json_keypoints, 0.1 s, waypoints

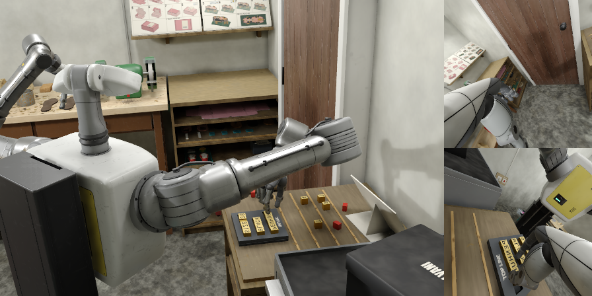R 531 -156 80, 0 2 -100, -100 7 0, 16, tips 15 29 134, 16 73 136, 7 48 77, -11 43 71. L 381 557 338, 0 0 -100, -100 0 0, 104, tips 9 10 133, 25 -112 135, 6 -113 135, -11 -113 131. Camera -527 -882 823, 70 60 -39, 64 -77 -5
{"right": {"points": [531.3, -158.5, 199.8, 549.2, -157.6, 79.8, 513.4, -155.0, 79.8], "thumb": [14.9, 28.7, 134.2], "index": [16.2, 73.4, 135.6], "middle": [7.1, 48.2, 76.7], "ring": [-10.8, 43.5, 70.5]}, "left": {"points": [381.5, 557.4, 457.7, 319.4, 557.3, 337.8, 443.1, 557.3, 337.5], "thumb": [8.8, 9.9, 133.1], "index": [24.9, -112.5, 134.8], "middle": [6.5, -112.6, 135.3], "ring": [-11.4, -113.3, 131.3]}}

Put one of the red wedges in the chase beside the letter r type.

{"right": {"points": [565.4, -218.1, 199.7, 581.9, -209.5, 79.8, 549.3, -225.3, 79.6], "thumb": [14.7, 28.1, 134.2], "index": [16.9, 73.4, 135.7], "middle": [7.1, 48.0, 79.3], "ring": [-10.8, 43.6, 70.5]}, "left": {"points": [380.3, 558.0, 457.7, 318.2, 557.8, 337.9, 441.9, 557.9, 337.6]}}
